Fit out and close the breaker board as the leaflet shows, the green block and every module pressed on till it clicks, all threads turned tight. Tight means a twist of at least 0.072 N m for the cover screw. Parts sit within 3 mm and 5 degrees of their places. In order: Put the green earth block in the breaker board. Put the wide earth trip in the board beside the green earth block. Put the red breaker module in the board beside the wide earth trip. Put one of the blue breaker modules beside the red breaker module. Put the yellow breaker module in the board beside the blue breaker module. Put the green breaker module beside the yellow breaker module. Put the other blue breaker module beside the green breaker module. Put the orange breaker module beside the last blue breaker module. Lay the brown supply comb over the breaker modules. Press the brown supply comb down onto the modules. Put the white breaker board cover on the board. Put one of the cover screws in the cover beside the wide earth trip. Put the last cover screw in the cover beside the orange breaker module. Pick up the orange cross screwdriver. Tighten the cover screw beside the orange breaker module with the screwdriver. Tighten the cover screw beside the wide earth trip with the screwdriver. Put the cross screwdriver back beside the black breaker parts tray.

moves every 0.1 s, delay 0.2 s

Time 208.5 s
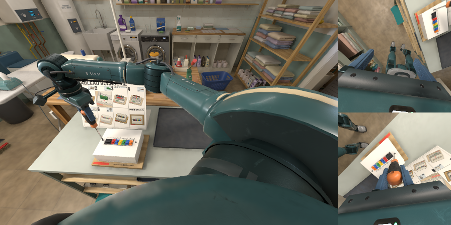C544 R414598335500600500404500528032e489550336 L414549256500600500571500570110e382514191 E455544

R497500499501442500500
R498500499501442500500
R498499499501442500500
R498499499500446500500
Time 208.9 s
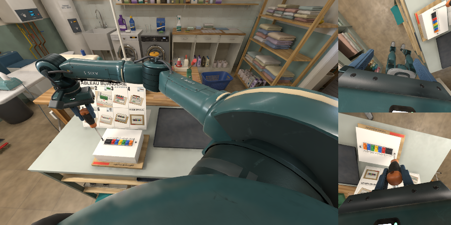C544 R413598335500600500423500436032e488549335 L414549256500600500571500570110e382514191 E455544

R499500499500466500500
hold
hold
R500500500500500500500
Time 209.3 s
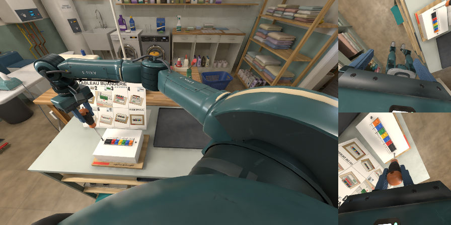C544 R412598335500600500464500407032e488548335 L414549256500600500571500570110e382514191 E455544

hold
R500501500
R500505500
R500509501500504500500
R501507502500524500500e501508500
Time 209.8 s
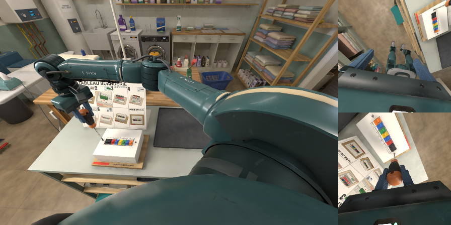C544 R412599335500600500465500406032e488549335 L414549256500600500571500570110e382514191 E455544

R502504502500546500500
R503504502499557500500
R503504502499559499500
R503504501499559499500
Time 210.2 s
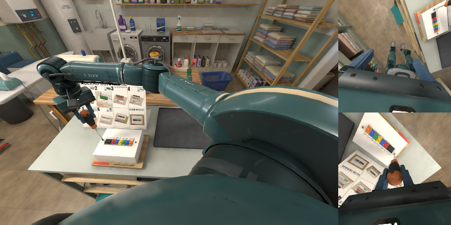C544 R412600336499600500420499440032e488551335 L414549256500600500571500570110e382514191 E455544

R504504500499559499500
R504504499499559499500
R504504499499559499500
R503504498499559499500
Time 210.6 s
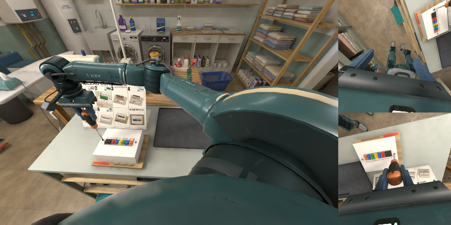C544 R413600336499600500402499522032e489552336 L414549256500600500571500570110e382514191 E455544

R503504498499559499500e499509499
R502504497499559499500
R502504497498559499500
R501504497498559499500
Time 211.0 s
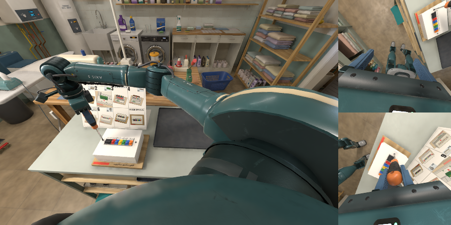C544 R414600335499600501454499589032e490554336 L414549256500600500571500570110e382514191 E455544

R500504497498559499500
R500504497499559499500
R499504497499559499500
R499504498498559499500
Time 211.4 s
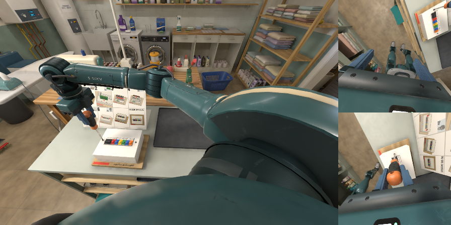C544 R414600334499600501538500593032e490556336 L414549256500600500571500570110e382514191 E455544

R498504498498559499500
R498504498499559499500
R498504499499559499500e496508495
R498504500498559500500e496510495
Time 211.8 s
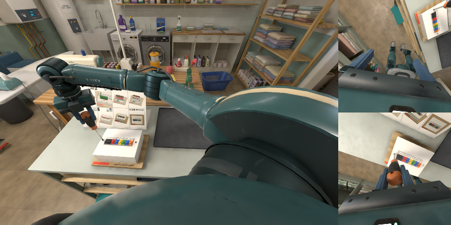C544 R413600333499600501595500531032e488557334 L414549256500600500571500570110e382514191 E455544

R498503501498555500500
R499499500499532500500
R500494500500504500500
R501493499500475500500
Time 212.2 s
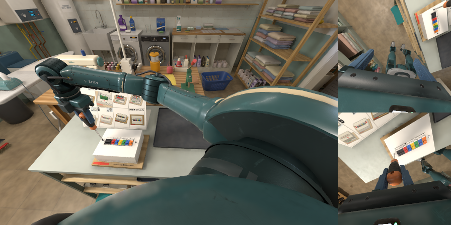C544 R412600333499600501592501462032e487560332 L414549256500600500571500570110e382514191 E455544

R502496499500454500500
R503499499500445500500
R503499500501443500500
R502499500501442500500
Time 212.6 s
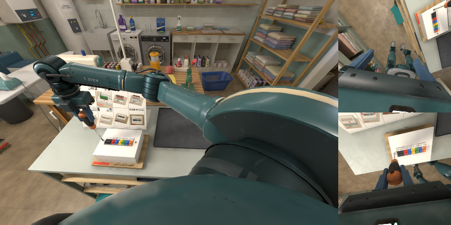C544 R413599333500600500598500517032e488557334 L414549256500600500571500570110e382514191 E455544

R502500501501442500500
R502500502500442500500
R502500502500443500500
R501499503501443500500
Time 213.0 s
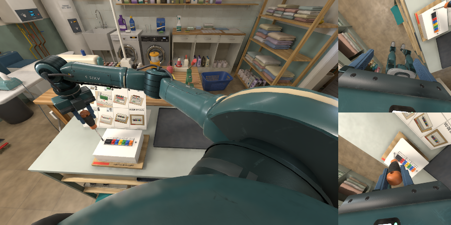C544 R414599333500600500551500586032e489555335 L414549256500600500571500570110e382514191 E455544

R501500502501442500500
R501500503500442500500
R500500503500443500500
R499499503500443501500
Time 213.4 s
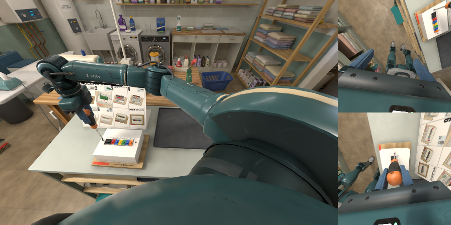C544 R415599334500600500468500595032e490553336 L414549256500600500571500570110e382514191 E455544

R498500502501442501500
R498500502501442500500
R498499501501442500500
R497499501501442500500
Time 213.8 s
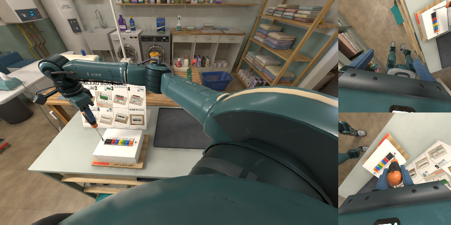C544 R414599335500600500407500538032e490551336 L414549256500600500571500570110e382514191 E455544

R497500500501442500500
R497500499500442500500
R498500499500442500500
R498499499501443500500
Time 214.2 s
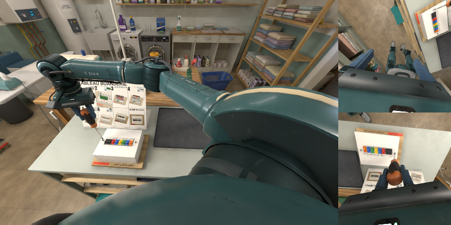C544 R413599336500600500411500454032e488549335 L414549256500600500571500570110e382514191 E455544

R498499499501447500500
R499500499501466500500
R500500500500487500500
R500500500
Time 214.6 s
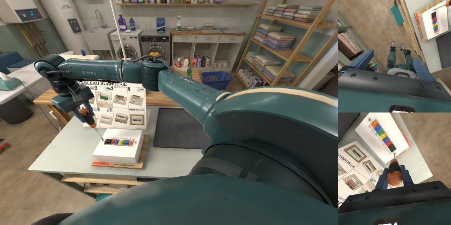C544 R412599335500600500463500407032e488548335 L414549256500600500571500570110e382514191 E455544

hold
hold
hold
R500505500e499507499
R500510500500504500500
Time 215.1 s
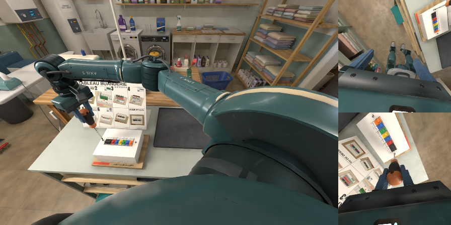C544 R412599335500600500465500406032e488548335 L414549256500600500571500570110e382514191 E455544

R501508501500524500500
R502504502500546500500
R503504502499557500500
R503504502499559499500
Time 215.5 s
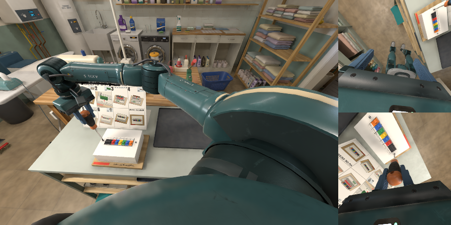C544 R412601335499600500443500417032e488551335 L414549256500600500571500570110e382514191 E455544

R503504501499559499500
R504504500499559499500
R504504500499560499500
R503504500499556499500
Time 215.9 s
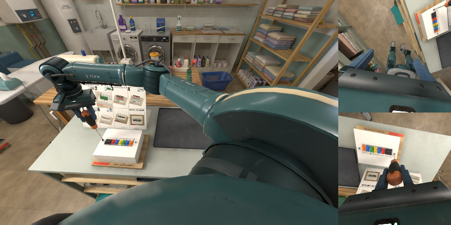C544 R413601336499600500401499489032e489552336 L414549256500600500571500570110e382514191 E455544

R503504500500535499500
R502504500500513499500
hold
hold
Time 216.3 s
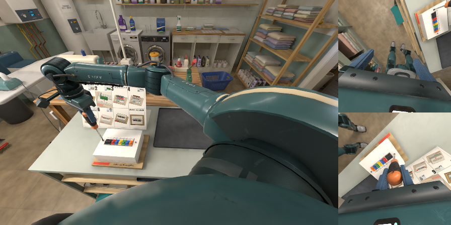C544 R414601335499600500413499550032e490553336 L414549256500600500571500570110e382514191 E455544

R502504499500524499500
R502504499499544499500
R502504499499533499500
R501504500499513499500
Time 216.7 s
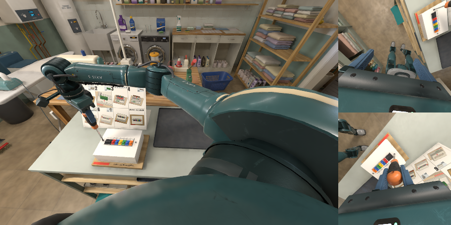C544 R414601335498600501427498568032e490554336 L414549256500600500571500570110e382514191 E455544

hold
hold
R501503500500498499500
R501501500500494499500
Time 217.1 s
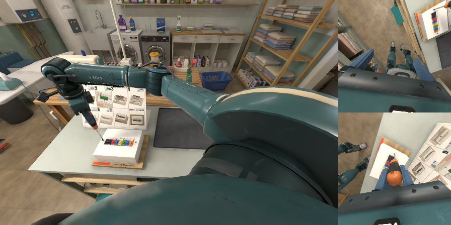C544 R414601335499600500441499581032e490554336 L414549256500600500571500570110e382514191 E455544

R501495501
R503487501
R510480505500501499500
R520478510500500499500
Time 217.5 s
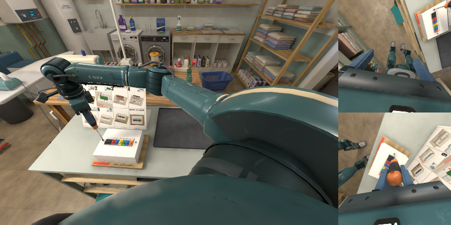C544 R415600335499600500437499578032e490552336 L415549256500600500571500570110e382514191 E455544

R536486520500493500500e533499520
R550494528500484500500e548506524
R559500532500480500500e555507523
R560500533500479499500e558502518
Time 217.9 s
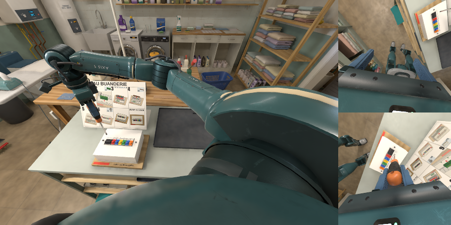C544 R426592342499600501432499573032e504551344 L415549256500600500571500570110e382514191 E455544

R561501533504480498500
R560500534509480496500
R560501536515480494500
R560499539521480493500
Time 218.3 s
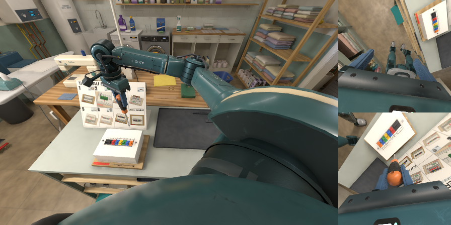C544 R452593356500600505413498550032e529552350 L414550256500600500571500570110e382514191 E455544

R560499539523480492500
R557501536522481492500
R545512529518485494500
R531525520513490496500
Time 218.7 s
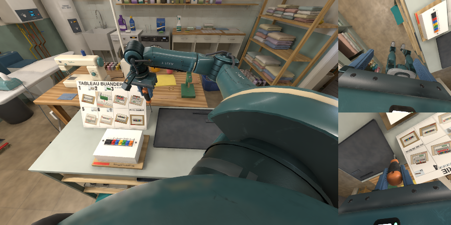C544 R480593374504592539401498517032e553550348 L414550256500600500571500570110e382514191 E455544

R516536511506495498500
R505541504
R501541501
R500539500
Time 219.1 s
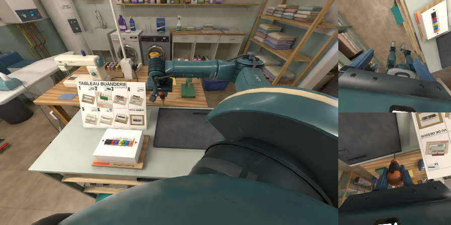C544 R489604380503587550400500507032e562553345 L414550256500600500571500570110e382514191 E455544

R500536500
R499533498
R499530493498500500500
R499528486494500500500
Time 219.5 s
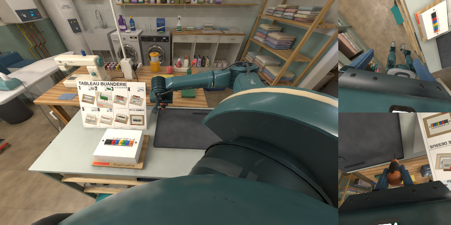C544 R489621380503587550400500507032e561558345 L414550256500600500571500570110e382514191 E455544

R498527478489500501500
R499530471485500501500
R499532471483500501500
R499534473483500501500
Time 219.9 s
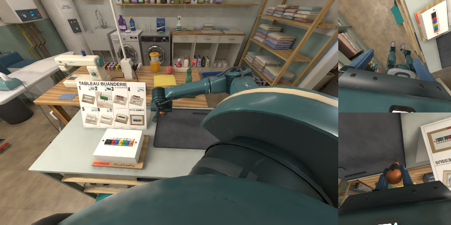C544 R488633373502591541400499507031e559561345 L414550256500600500571500570110e382514191 E455544

R498535477483500501500
R498534482484500501500e492509501
R499530487486500501500e492508501
R499525491488500501500
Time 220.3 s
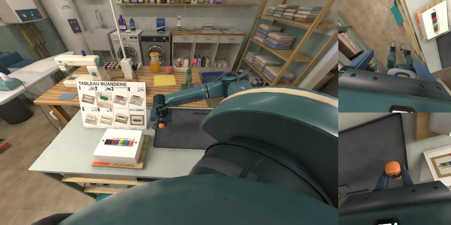C544 R487649361501599516400500507031e556565345 L414549256500600500571500570110e382514191 E455544

R500521493490500501500
R500517495492501501500
R500510497
R500504499498500500500
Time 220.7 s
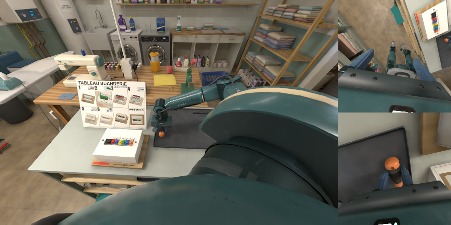C544 R487657358500600503400499507031e554568344 L414549256500600500571500570110e382514191 E455544

hold
hold
R499500500499500500515
hold
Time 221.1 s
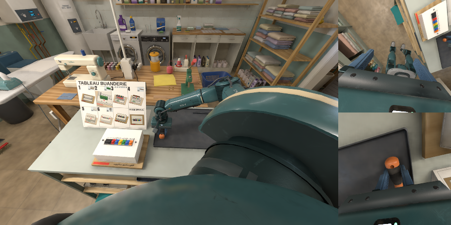C544 R487658358500600501400500507031e554569344 L414549256500600500571500570110e382514191 E455544

R500500500
hold
R500499500
R500493500
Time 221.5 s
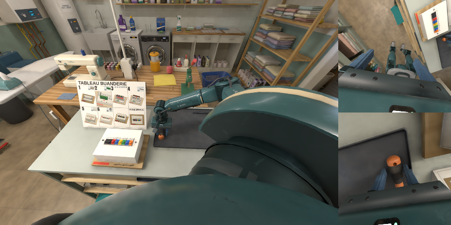C544 R487658358500600501400500507046e554569344 L414549256500600500571500570110e382514191 E455544

R500484500
R500474500
R500466500500500500510
R500460499
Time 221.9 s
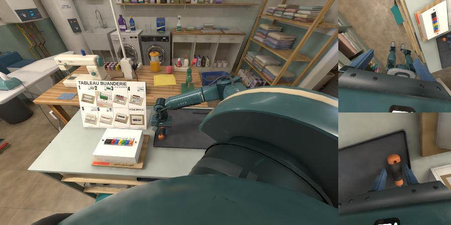C544 R487650358500600501400499507046e556566345 L414549256500600500571500570110e382514191 E455544

R500456499499500500519
R500455500
R500458500500500499505
R500468499500500499500
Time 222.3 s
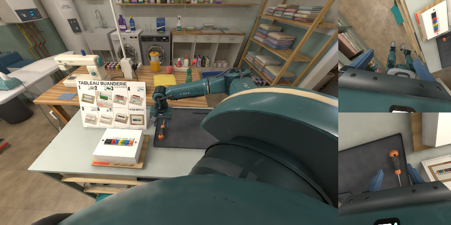C544 R487631358499600500400499507069e560559345 L414549256500600500571500570110e382514191 E455544

R500479499
R500490500
hold
hold
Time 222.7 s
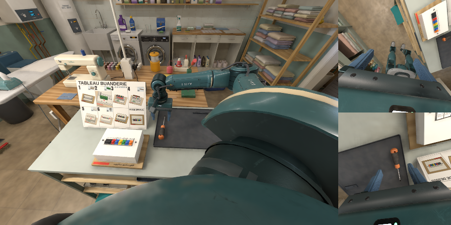C544 R487623357500600500400500507069e561556345 L414549256500600500571500570110e382514191 E455544

hold
hold
hold
hold
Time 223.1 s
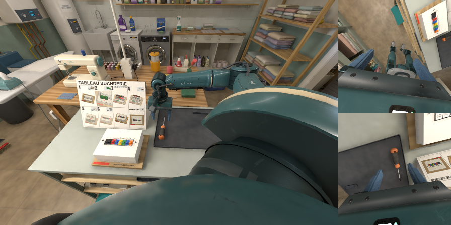C544 R487623358500600500400500507069e561556345 L414549256500600500571500570110e382514191 E455544

hold
hold
hold
hold
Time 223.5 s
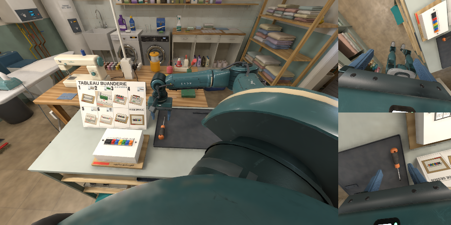C544 R487623358500600500400500507069e561556345 L414549256500600500571500570110e382514191 E455544

done
